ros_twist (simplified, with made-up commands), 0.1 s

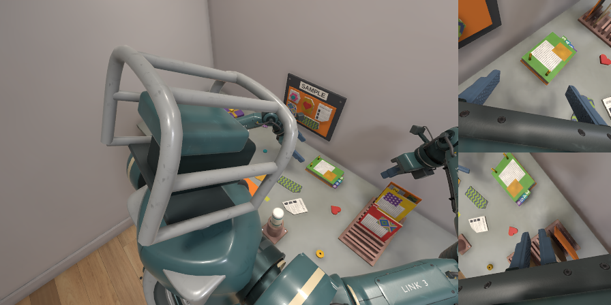R 596 -200 181, 1 35 -94, 88 -45 -15, 15. L 578 98 84, 39 -58 -71, -83 -56 0, 110. Base. Camera -54 -208 774, 42 53 -73, 75 -66 -4

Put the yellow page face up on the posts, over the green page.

right_twist: {linear: {x: -0.001, y: -0.104, z: 0.009}, angular: {x: -0.11, y: -0.14, z: 0.70}}
right_gripper: {position: 0.015}
left_twist: {linear: {x: 0.000, y: 0.000, z: 0.000}, angular: {x: 0.00, y: 0.00, z: 0.00}}
left_gripper: {position: 0.110}
cmd_vel: {linear: {x: 0.000, y: 0.000}, angular: {z: 0.00}}
